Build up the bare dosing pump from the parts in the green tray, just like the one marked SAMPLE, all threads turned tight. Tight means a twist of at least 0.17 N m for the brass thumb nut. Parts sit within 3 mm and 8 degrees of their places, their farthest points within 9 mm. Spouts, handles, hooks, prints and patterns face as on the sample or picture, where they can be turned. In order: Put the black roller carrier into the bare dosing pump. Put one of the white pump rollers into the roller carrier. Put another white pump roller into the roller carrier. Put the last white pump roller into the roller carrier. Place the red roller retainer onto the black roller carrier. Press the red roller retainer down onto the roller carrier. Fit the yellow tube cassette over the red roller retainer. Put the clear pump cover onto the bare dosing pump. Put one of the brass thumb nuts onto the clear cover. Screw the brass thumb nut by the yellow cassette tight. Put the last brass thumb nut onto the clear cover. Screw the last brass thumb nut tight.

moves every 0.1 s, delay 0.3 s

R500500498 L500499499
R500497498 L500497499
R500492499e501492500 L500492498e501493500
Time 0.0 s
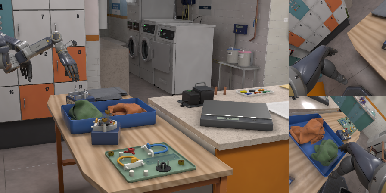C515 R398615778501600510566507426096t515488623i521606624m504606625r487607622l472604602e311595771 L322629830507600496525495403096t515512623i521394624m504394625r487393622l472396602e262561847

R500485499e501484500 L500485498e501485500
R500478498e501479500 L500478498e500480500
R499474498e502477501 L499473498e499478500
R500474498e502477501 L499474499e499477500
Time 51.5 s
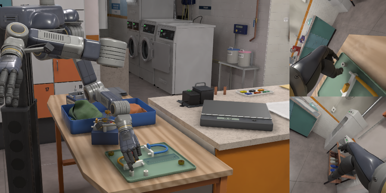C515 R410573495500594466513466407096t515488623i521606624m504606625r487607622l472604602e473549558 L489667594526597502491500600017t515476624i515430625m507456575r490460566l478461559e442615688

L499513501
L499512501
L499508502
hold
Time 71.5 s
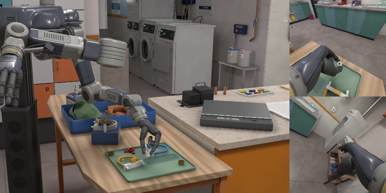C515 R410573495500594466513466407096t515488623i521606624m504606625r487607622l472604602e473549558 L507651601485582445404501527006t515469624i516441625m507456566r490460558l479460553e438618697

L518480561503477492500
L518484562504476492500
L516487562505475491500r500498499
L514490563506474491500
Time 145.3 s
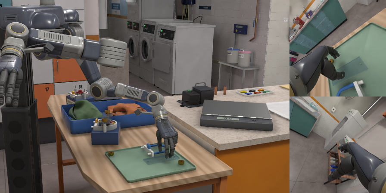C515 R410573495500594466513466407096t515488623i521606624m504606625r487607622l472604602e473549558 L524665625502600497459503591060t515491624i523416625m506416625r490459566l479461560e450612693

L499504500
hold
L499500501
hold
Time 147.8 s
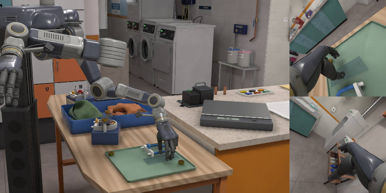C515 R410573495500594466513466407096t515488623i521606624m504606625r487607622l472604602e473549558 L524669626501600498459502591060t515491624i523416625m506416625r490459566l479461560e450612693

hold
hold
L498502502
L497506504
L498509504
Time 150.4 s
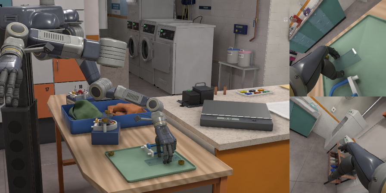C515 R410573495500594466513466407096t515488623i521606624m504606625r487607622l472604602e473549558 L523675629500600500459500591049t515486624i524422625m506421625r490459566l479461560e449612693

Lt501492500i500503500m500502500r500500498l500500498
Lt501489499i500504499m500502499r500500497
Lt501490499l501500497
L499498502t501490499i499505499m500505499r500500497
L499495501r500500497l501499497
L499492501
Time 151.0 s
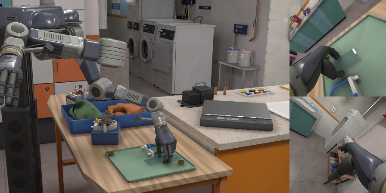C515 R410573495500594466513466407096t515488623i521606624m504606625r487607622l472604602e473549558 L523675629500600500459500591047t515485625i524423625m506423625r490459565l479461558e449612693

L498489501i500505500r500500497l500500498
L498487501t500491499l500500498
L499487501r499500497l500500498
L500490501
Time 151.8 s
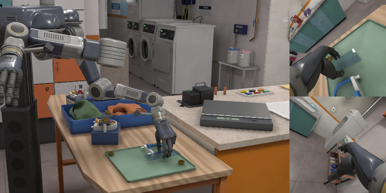C515 R410573495500594466513466407096t515488623i521606624m504606625r487607622l472604602e473549558 L523669629500600500459500591046t515485624i524423625m507423625r490460559l479460553e449613694

hold
hold
L499491501r500499499
L499481503
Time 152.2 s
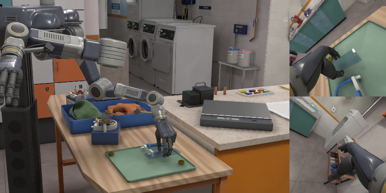C515 R410573495500594466513466407096t515488623i521606624m504606625r487607622l472604602e473549558 L523667629500600500459500591046t515485624i524423625m507423625r490458557l478458551e449613694

L499468510500499500500
L498458518500498500500
L497457529500496500500
L495462539500495500500
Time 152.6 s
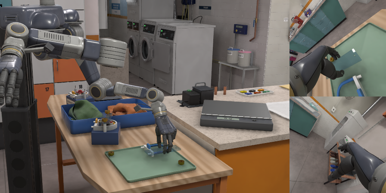C515 R410573495500594466513466407096t515488623i521606624m504606625r487607622l472604602e473549558 L523662630500600500459500591046t515485624i524424625m507423625r490458556l478458551e449613695

L494468545500494501500
L494474550500493501500
L493480552500492501500
L491485554500492500500
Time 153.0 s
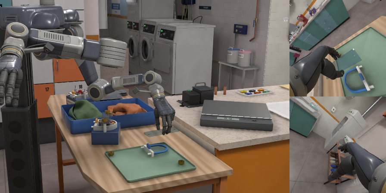C515 R410573495500594466513466407096t515488623i521606624m504606625r487607622l472604602e473549558 L522646641501600500454500589046t515485624i524424625m507423625r490457556l478458551e446615699

L490488555500491500500
L489490555500491501500
L488492554500490501500
L487493555500489500500
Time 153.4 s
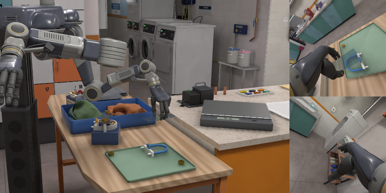C515 R410573495500594466513466407096t515488623i521606624m504606625r487607622l472604602e473549558 L519636666501600500443501582046t515485624i524424625m507423625r490457556l478458551e440618705

L486495555501489500500
L484496554501489501500
L483497553500488501500
L482498553500487500500
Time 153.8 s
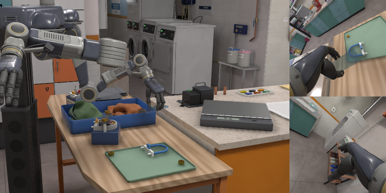C515 R410573495500594466513466407096t515488623i521606624m504606625r487607622l472604602e473549558 L514633690501600499431501572046t515485624i524424625m507423625r490457556l478458551e433620708

L481498553500487500500
L479498552501487500500
L478499551501487501500
L477500551500486501500
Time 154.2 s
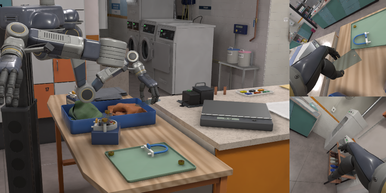C515 R410573495500594466513466407096t515488623i521606624m504606625r487607622l472604602e473549558 L507632713500600499418501558046t515485624i524424625m507423625r490457556l478458551e427621709

L476500551500486500500
L475499550500486500500
L473499549501486500500
L472499548501485500500
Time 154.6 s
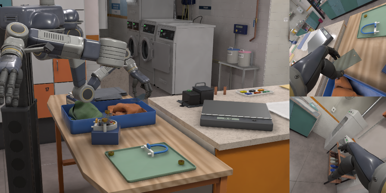C515 R410573495500594466513466407096t515488623i521606624m504606625r487607622l472604602e473549558 L497631735500600499408500540046t515485624i524424625m507423625r490457556l478458551e425622710

L471500547500485500500
L469500547500486501500
L468500546500486501500
L468500545501486500500
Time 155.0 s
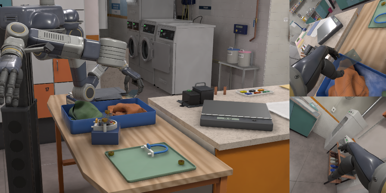C515 R410573495500594466513466407096t515488623i521606624m504606625r487607622l472604602e473549558 L486631756501600500402501518046t515485624i524424625m507423625r490457556l478458551e425621712

L466500544501487500500
L465500544500487500500
L464500543500487500500
L463500542500488500500
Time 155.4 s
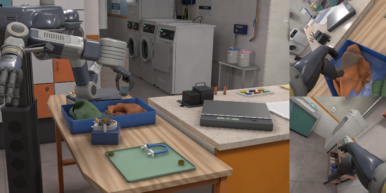C515 R410573495500594466513466407096t515488623i521606624m504606625r487607622l472604602e473549558 L474631774500600500400500500046t515485624i524424625m507423625r490457556l478458551e427620717

L462500541501489501500
L461501540501489501500
L460501539501489500500
L459501538500490500500
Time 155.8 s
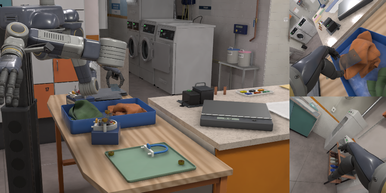C515 R410573495500594466513466407096t515488623i521606624m504606625r487607622l472604602e473549558 L457632795501600499402500479046t515485624i524424625m507423625r490457556l478458551e429618727

L459501537500490500500
L458502536501490500500
L457502534501491500500
L456502534501492501500
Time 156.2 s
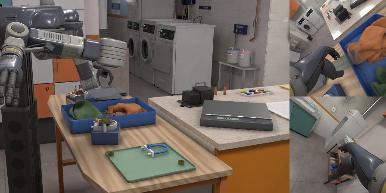C515 R410573495500594466513466407096t515488623i521606624m504606625r487607622l472604602e474549558 L440632813500600499407500464046t515485624i524424625m507423625r490457556l478458551e428613738

L457502532500492501500
L458503530500493500500
L461504527501494500500
L465504523501495500500
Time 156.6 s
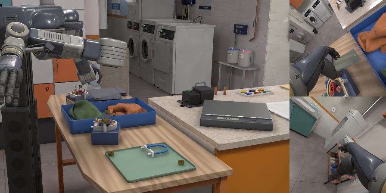C515 R410573495500594466513466407096t515488623i521606624m504606625r487607622l472604602e474549558 L421634828500600500413500451046t515485624i524424625m507423625r490457556l478458551e423606750

L470504519501495501500
L475505516501496501500
L482508511
L488509506500499500500
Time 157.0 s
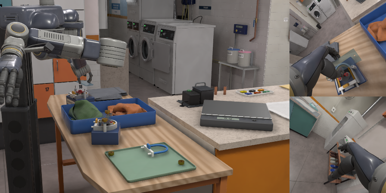C515 R410573496500594466513466407096t515488623i521606624m504606625r487607622l472604602e474549558 L405636839501600499417500444046t515485624i524424625m507423625r490457556l478458551e414598760

L494508502500499500500
L498506500
hold
hold
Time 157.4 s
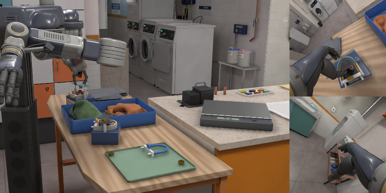C515 R410573495500594466513466407096t515488623i521606624m504606625r487607622l472604602e474549558 L398639844500600499419500441046t515485624i524424625m507423625r490457556l478458551e408594764

L500499500
hold
hold
hold
hold
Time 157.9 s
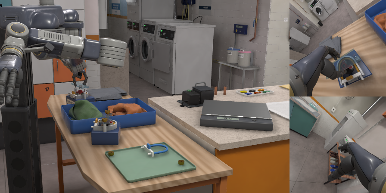C515 R410573495500594466513466407096t515488623i521606624m504606625r487607622l472604602e474549558 L398641844500600500419500441046t515485624i524424625m507423625r490457556l478458551e408594764

hold
L499500498
hold
L500499498
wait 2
L499500500
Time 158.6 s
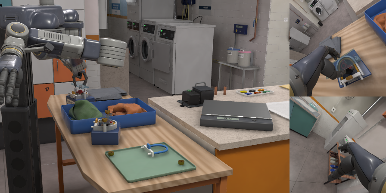C515 R410573495500594466513466407096t515488623i521606624m504606625r487607622l472604602e474549558 L398641844500600500419500441046t515485624i524424625m507423625r490457556l478458551e408594764

L498500501
hold
Lt502490499m499504499r500499500
L500500499
hold
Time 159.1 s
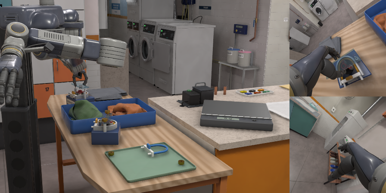C515 R410573495500594466513466407096t515488623i521606624m504606625r487607622l472604602e474549558 L398641844500600500419500441046t515485624i524424625m507423625r490457556l478458551e408594764

hold
hold
L499500499t500491499
hold
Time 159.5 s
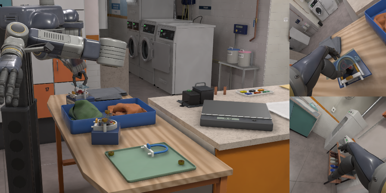C515 R410573495500594466513466407096t515488623i521606624m504606625r487607622l472604602e474549558 L398641844500600500419500441046t516485624i524423625m506423625r490457556l478458551e408594764

hold
L499499500
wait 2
L499499500500501500500
L498498500499502500500t499491499m501504500
L498498500
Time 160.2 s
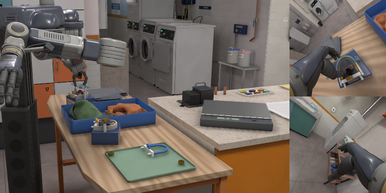C515 R410573495500594466513466407096t515488623i521606624m504606625r487607622l472604602e474549558 L398641844500600500419500441046t516485624i524423625m506423625r490457556l478458551e408594764

L499500500
hold
hold
hold
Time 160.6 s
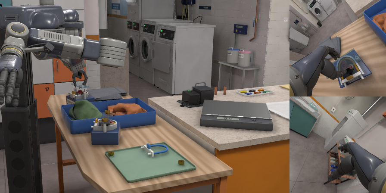C515 R410573495500594466513466407096t515488623i521606624m504606625r487607622l472604602e474549558 L398641844500600499418499443046t515485624i524423625m507423626r490457556l478458551e407593765

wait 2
L499499499502498501500
L500499498504497502500
L500500497503498501500
Lt502491499m499504499
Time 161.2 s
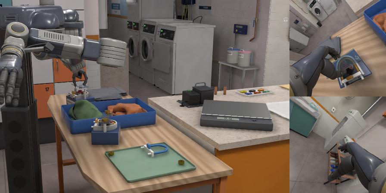C515 R410573495500594466513466407096t515488623i521606624m504606625r487607622l472604602e474549558 L398641844500600499418499442046t514484624i524423625m507423626r490457556l478458551e407593765

hold
L499500500
hold
hold
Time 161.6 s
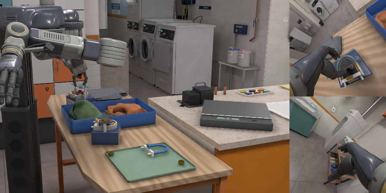C515 R410573495500594466513466407096t515488623i521606624m504606625r487607622l472604602e474549558 L398641844498600503420500440046t515485624i524423625m507423626r490457556l478458551e409596762

hold
L499500500499501500500
L499501500499502500500
L499504500
L500508499
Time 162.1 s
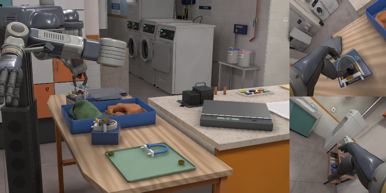C515 R410573495500594466513466407096t515488623i521606624m504606625r487607622l472604602e474549558 L398641844498600502420500440046t515485624i524423625m506423626r490457556l478458551e409596762

L500510499
L499510499t500491499
L499509499
L499508500
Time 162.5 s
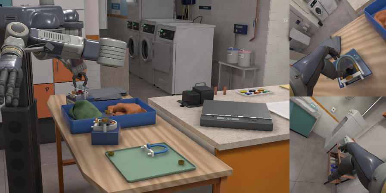C515 R410573495500594466513466407096t515488623i521606624m504606625r487607622l472604602e474549558 L398643844498600502419499442046t515485624i524423625m506423626r490457556l478458551e408595763

L499505500
hold
hold
Lt500493499i499504500m500503499
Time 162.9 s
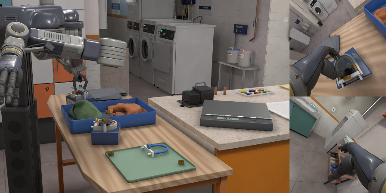C515 R410573495500594466513466407096t515488623i521606624m504606625r487607622l472604602e474549558 L398648844498600501419499442046t515485624i524423625m506423626r490457556l478458551e408596762

Lt500498500i500501500m500501500
Lt500501500i500499500m500499500
Lt500502500i500498500m500498500
Lt500503500i500496500m500496500
Lt500504500i500496500m500495500
Li500495500m500495500r500502503l500502504
Li500497500r500501503l500501503
L500498500r500502506l501502505
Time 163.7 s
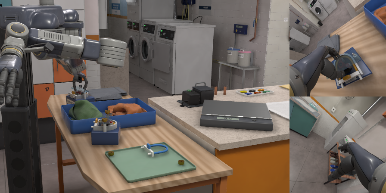C515 R410573495500594466513466407096t515488623i521606624m504606625r487607622l472604602e474549558 L398648844498600502419499442051t515487624i524421626m506421626r490457556l478458551e407596762

L500490500r500501504l500500503
L499483499l500500503
L499480499r500500502l500500502
L500481499r500500502
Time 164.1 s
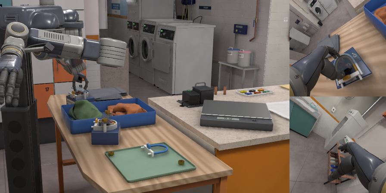C515 R410573495500594466513466407096t515488623i521606624m504606625r487607622l472604602e474549558 L398648844498600502419499442059t515490624i524417626m506416626r490458559l478459554e407596762

L499488500r500500502
L499496500r500500502l501500501
hold
hold
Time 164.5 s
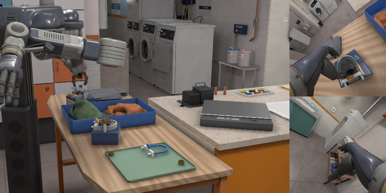C515 R410573495500594466513466407096t515488623i521606624m504606625r487607622l472604602e474549558 L398640844498600502419500442059t515490624i524417626m506416626r490459563l478460558e408595763

L503492498t500492500i500508500m500509500r500501501l500501501
L509485496500501500500t500488500i500512500m500512500
L526483490501503500500t500489500i500511500m500511500
L544484483503505500500t501491499i499505499m500505499r500500499l500500499
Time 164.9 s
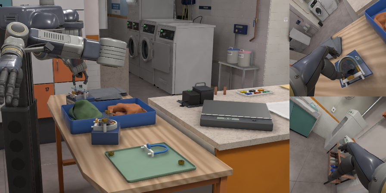C515 R410573495500594466513466407096t515488623i521606624m504606625r487607622l472604602e474549558 L398639844498600501419499442059t515490624i524417626m506416626r490459565l479460559e408595763

L556487477506507500500t500499500i500502500r500499500l501500500
L560490474509507499500t500494499i500505499m500505499
L560493471512508497500t501484496i499510498m500510497r500499498l500499498
L559494470514508496500t500501500i500499500m500499500r500501500l500500501
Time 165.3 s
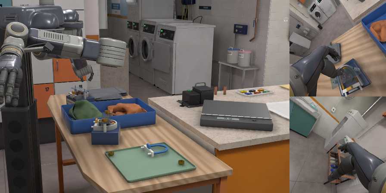C515 R410573496500594466512466407096t515488623i521606624m504606625r487607622l472604602e474549558 L412632839498600505416501446033t515477624i523429625m506429625r490460566l478461559e416599759

L557495468515509494500t500506501m500496501r500501501l500500501
L556496466515509492500m500494502
L555497465515509491500
L554498464514509491500
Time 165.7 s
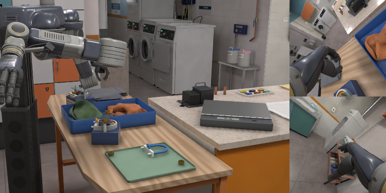C515 R410573495500594466513466407096t515488623i521606624m504606625r487607622l472604602e474549558 L440629827503597524410514458023t516471623i523433625m506433624r490460565l479461559e427611742

L553499462512510490500
L552499461510510490500
L550499459506510491500
L549499458502511492500
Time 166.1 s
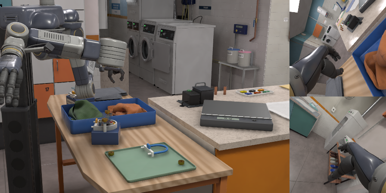C515 R410573495500594466513466407096t515488623i521606624m504606625r487607622l472604602e474549558 L465627812520588543409533476033t515477624i524429625m506429625r490460566l479461560e426620720

L548499457499511494500
L546500455498511496500
L544500453497511496500
L542500451496510496500
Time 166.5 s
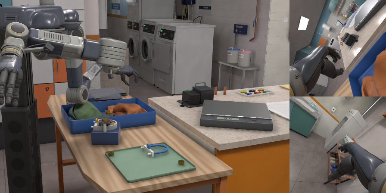C515 R410573495500594466513466407096t515488623i521606624m504606625r487607622l472604602e474549558 L488626793538581545411545493033t515477624i524429625m506429625r490460566l479461560e418623706

L540499450496510497500
L537499448496510497500
L535499446496510497500
L533500445496510498500
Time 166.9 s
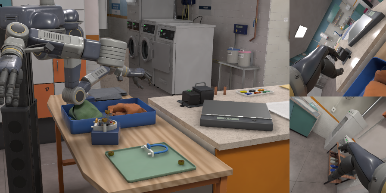C515 R410573495500594466513466407096t515488623i521606624m504606625r487607622l472604602e474549558 L507626771548581534413550504033t515477624i524429625m506429625r490460566l479461560e413623703

L530500444496510498500
L528500442495510498500
L525500440495510499500
L523500440496510499500
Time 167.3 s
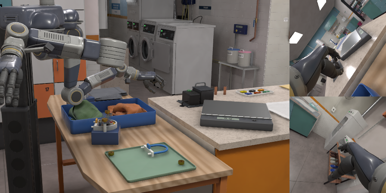C515 R410573495500594466513466407096t515488623i521606624m504606625r487607622l472604602e473549558 L523626747554581522416553514033t515477624i524429625m506429625r490460566l479461560e412623703

L521501439496510501500
L518502438495509503500
L516501437495509507500
L515503436496509512500
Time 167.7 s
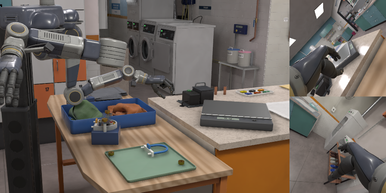C515 R410573495500594466513466407096t515488623i521606624m504606625r487607622l472604602e473549558 L534627720558581508419555523033t515477624i524429625m506429625r490460566l479461560e413623704

L513503436498508515500
L511505436499508517500
L509506436500507517500
L507508435502507517500
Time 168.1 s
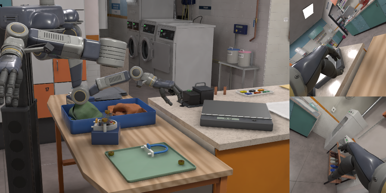C515 R410573495500594466513466407096t515488623i521606624m504606625r487607622l472604602e473549558 L540628694549587497417547530033t515477624i524429625m506429625r490460566l479461560e422622706

L504511435503507516500
L502515436503506515500
L500519438503505512500
L499523442503505509500
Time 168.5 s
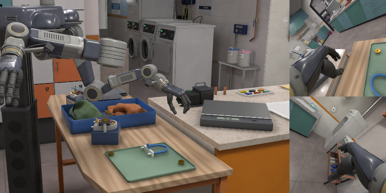C515 R410573495500594466513466407096t515488623i521606624m504606625r487607622l472604602e473549558 L544632662521598494411521541033t515477624i524429625m506429625r490460566l479461560e441617702

L498527449502505506500
L497530457501504504500
L497533467500503502500
L497533476500502500500
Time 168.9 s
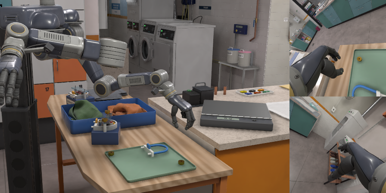C515 R410573495500594466513466407096t515488623i521606624m504606625r487607622l472604602e473549558 L544642635503600499413503549033t515477624i524429625m506429625r490460566l479461560e455609692

L498532485
L498529492
L499523497
L499518499
